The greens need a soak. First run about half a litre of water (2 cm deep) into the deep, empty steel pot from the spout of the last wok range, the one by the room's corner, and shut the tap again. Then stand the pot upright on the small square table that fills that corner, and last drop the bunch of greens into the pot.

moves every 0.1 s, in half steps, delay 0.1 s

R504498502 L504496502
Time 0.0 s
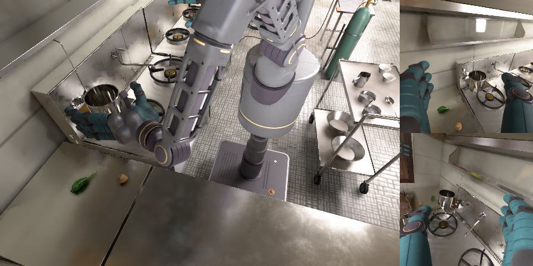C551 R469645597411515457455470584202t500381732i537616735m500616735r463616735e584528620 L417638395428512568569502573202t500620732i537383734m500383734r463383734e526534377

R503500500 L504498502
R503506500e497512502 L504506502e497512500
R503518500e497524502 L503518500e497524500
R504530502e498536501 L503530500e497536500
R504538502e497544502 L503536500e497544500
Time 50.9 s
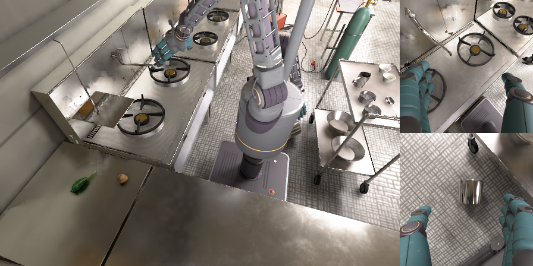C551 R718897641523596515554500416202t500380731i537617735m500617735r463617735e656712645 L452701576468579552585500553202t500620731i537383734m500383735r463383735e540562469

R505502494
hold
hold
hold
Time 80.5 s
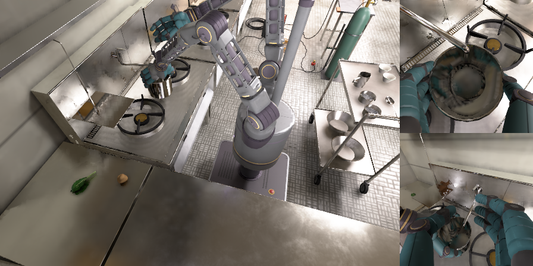C551 R425689608410537479478502597053t500455732i537536734m500536735r463536734e597603592 L418754586472579555589500545174t500603733i537403735m500401735r463401734e511617483

R429498485502512493500t500511498i500496499m500496499r500496499
R428498487504510495500t500503500i500501500m500501500r500502500
R429502485504510495500t500505499i500498500m500499500r500499500
R430510487504510495500t500498501i500503501m500503501r500503501
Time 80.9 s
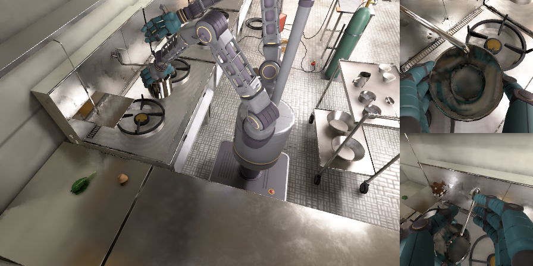C551 R411689607411542485484501599042t500463731i537533734m500533734r463533734e587604593 L418754586472579555589500545174t500603733i537403735m500401735r463401734e511617483

R430514487502508496500
R432518489502506496500
R434524489m500501500
R436530488502504499500
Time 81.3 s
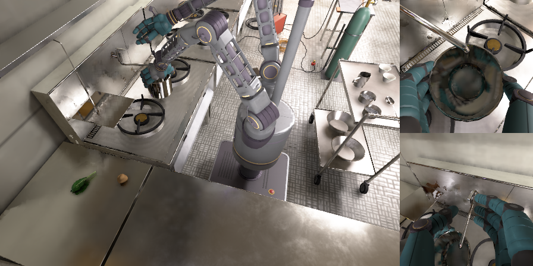C551 R397692606412546490489501599046t500462732i537536735m500536735r463536735e574607592 L418754586472579555589500545174t500603733i537403735m500401735r463401734e512617483

R443536490
R447536489
R460534493501502502500
R467528492
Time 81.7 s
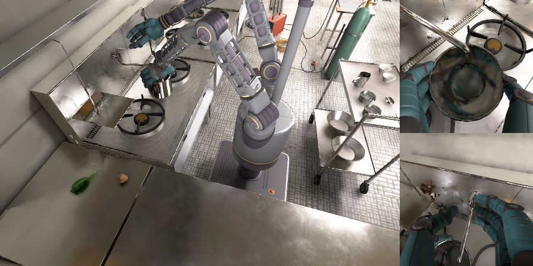C551 R384698605412547492491501600046t500462732i537536735m500536735r463536735e562612593 L418754586472579555589500545174t500603733i537403735m500401735r463401734e512617483

R482518493
R494508495
R502500496
hold
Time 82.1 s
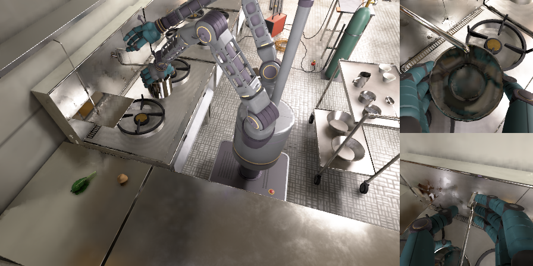C551 R379702604412547493492500600046t500462732i537536735m500536735r463536735e558615596 L418754586472579555589500545174t500603733i537403735m500401735r463401734e512616483

hold
hold
hold
R504498495 L502492496
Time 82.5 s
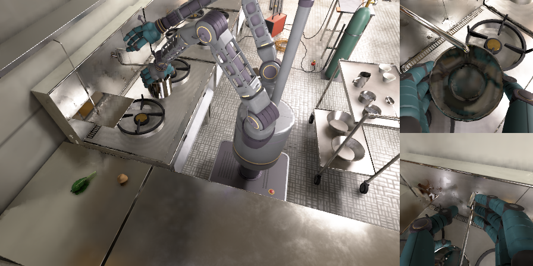C551 R379703604412547493492500600046t500462732i537536735m500536735r463536735e558616596 L418754586472579555589500545174t500603733i537403735m500401735r463401734e512617483

hold
hold
L502492496
hold
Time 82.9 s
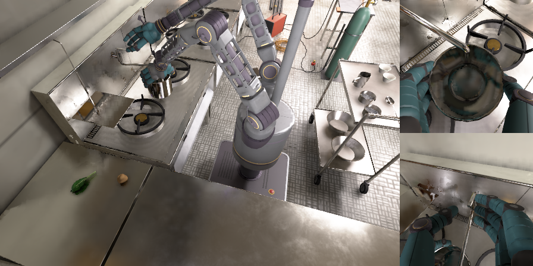C551 R380703604412547493492500600046t500462732i537536735m500536735r463536735e558616596 L418754586472579555589500545174t500603733i537403735m500401735r463401734e512616483

hold
R487504500t500505500i500494500m500494500r500494500
R471514501t500511500i500488500m500488500r500489500
R457522502t500511500i500487500m500488500r500488500
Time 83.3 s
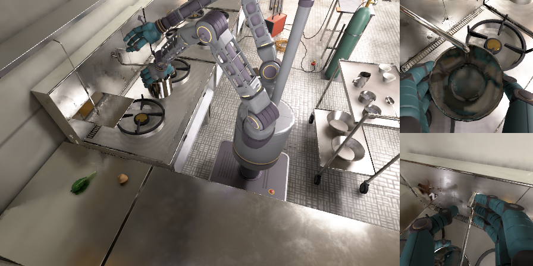C551 R379703604412546493492500600045t500462732i537535735m500535735r463535735e557616596 L418754586472579555589500545174t500603733i537403735m500401735r463401734e512616483

R451520501t500511500i500487500m500487500r500487500
R456516505t500511500i500494500m500494500r500489500
R467512502t500504501i500494500m500494500r500494500
R482502499t500504500i500496499m500500499r500496499
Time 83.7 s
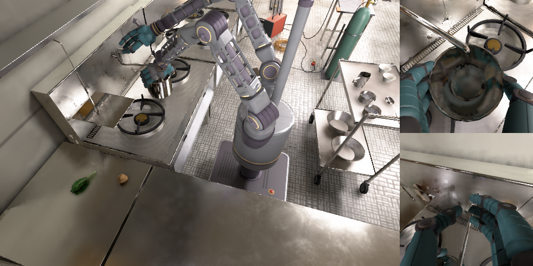C551 R370709605412547492491500600018t500475732i537520735m500521735r463520735e547621596 L417754586472579555589500545174t500603733i537403735m500401735r463401734e512616482

Rt500502499i500498499m500497499r500499499
R501492502t500507497i500497498m500494498r500496498
R503494508t500511495i500496498m500491497r500495498 L500492497
R505494516t500511495i500496498r500495498
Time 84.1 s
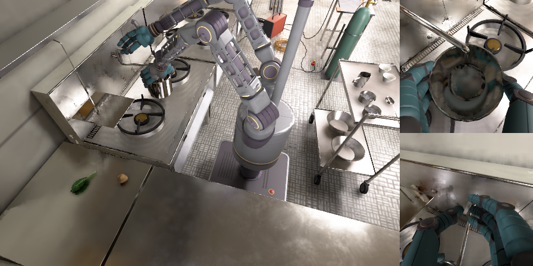C551 R367710606412547493492500600015t500478732i537517734m500521735r463516734e545623596 L418754586472579555589500545174t500603733i537403735m500401735r463401734e512616482

R504494522t500510496i500496499m500491497r500496499
R502494526500500500500m500490497
R501494524
R498494524t500506498m500489496r500499500
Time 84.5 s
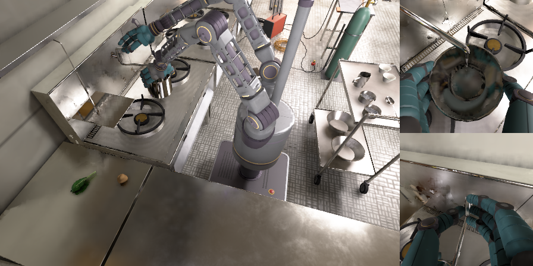C551 R367710610412547492492500600010t500483729i537512732m500521735r463511732e545623596 L417754586472579555589500545174t500603733i537403735m500401735r463401734e512616483

R497494522i500499500m500488496 L502494496
R494494519
R494494515r500499500
R496494508 L502492496
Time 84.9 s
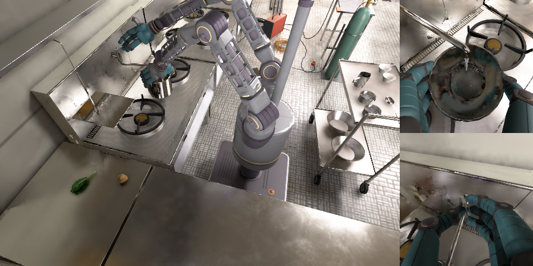C551 R367710615412547492491500600009t500483729i537511732m500521736r463510732e543624596 L417754586472579555589500545174t500603733i537403735m500401735r463401734e512616483

Rm500487495
hold
Lt500473504i500517503r500520503
hold
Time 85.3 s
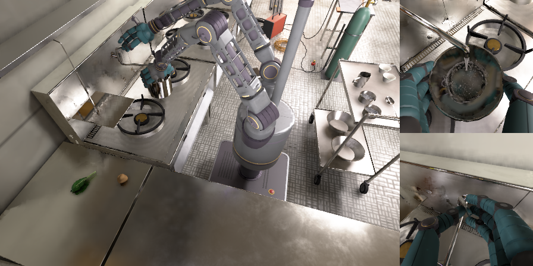C551 R366710616412547492491500600010t500484729i537511732m500521736r463509732e542625596 L418754586472579555589500545174t500603733i537403735m500401735r463401734e512616483

hold
hold
hold
hold
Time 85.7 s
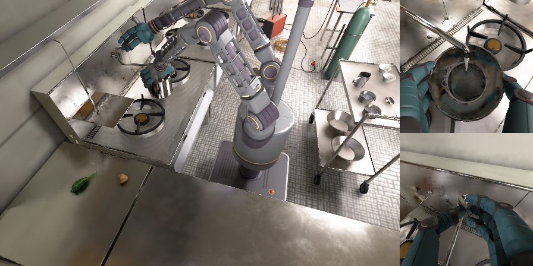C551 R366710616412547492491500600010t500484729i537511732m500521736r463509732e543625596 L418754586472579555589500545174t500603733i537403735m500401735r463401735e512616483

Rt500505499m500486494
hold
hold
hold
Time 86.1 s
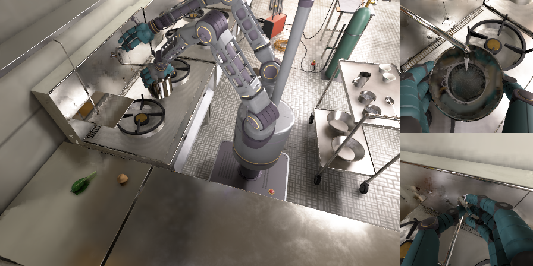C551 R366710616412547492491500600010t500483729i537511732m500521736r463509732e543625596 L418754586472579555589500545174t500603733i537403735m500401735r463401735e512616483

hold
hold
hold
hold
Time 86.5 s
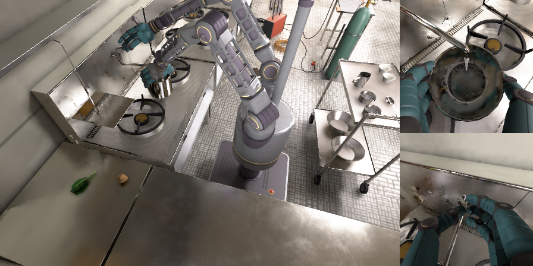C551 R366710616412547492491500600010t500483730i537511732m500521736r463509732e543625596 L418754586472579555589500545174t500603733i537403735m500401735r463401735e512616483

hold
hold
Rt500504499m500485493
hold
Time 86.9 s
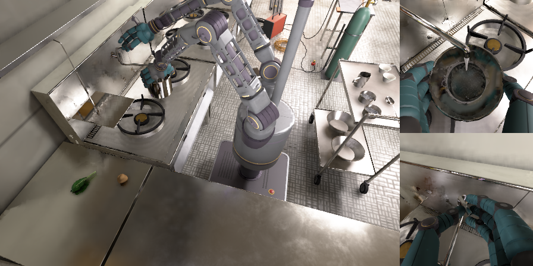C551 R366710616412547492491500600010t500483730i537511732m500521736r463509732e543625596 L418754586472579555589500545174t500603733i537403735m500401735r463401735e512616483

hold
hold
hold
hold
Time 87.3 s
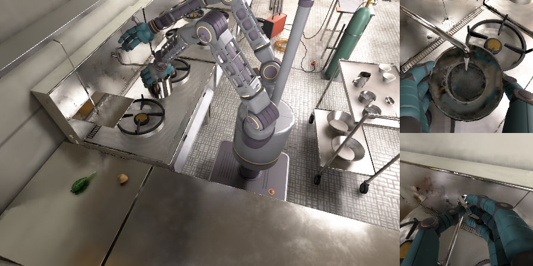C551 R366710616412547492491500600010t500483730i537511732m500521736r463509732e543625596 L418754586472579555589500545174t500603733i537403735m500401735r463401735e512617483

hold
hold
hold
hold
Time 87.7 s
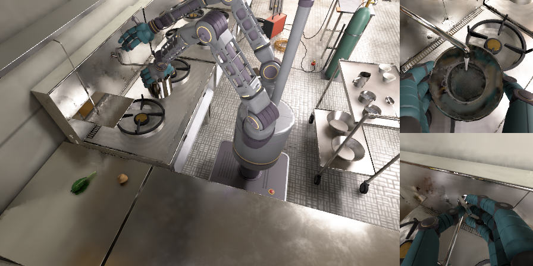C551 R366710616412547492491500600010t500483730i537511732m500521736r463509732e543625596 L418754586472579555589500545174t500603733i537403735m500401735r463401735e512617483

hold
hold
hold
hold
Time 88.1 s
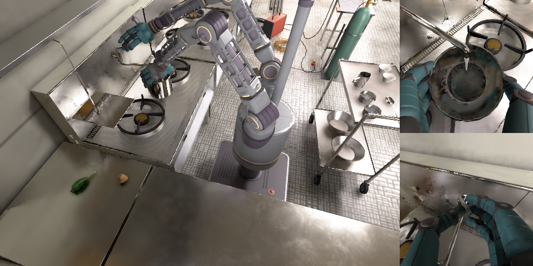C551 R366710616412547492491500600010t500483730i537511732m500521736r463509732e543625596 L418754586472579555589500545174t500603733i537403735m500401735r463401735e512617483

hold
Rt500504500m500484493
hold
hold
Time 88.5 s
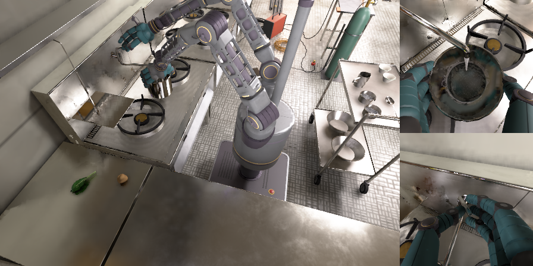C551 R366710616412547492491500600010t500483730i537511732m500521736r463509732e543625596 L418754586472579555589500545174t500603733i537403735m500401735r463401735e512617483

R499496498
L502492496
hold
Rt500504499m500485493r500501500
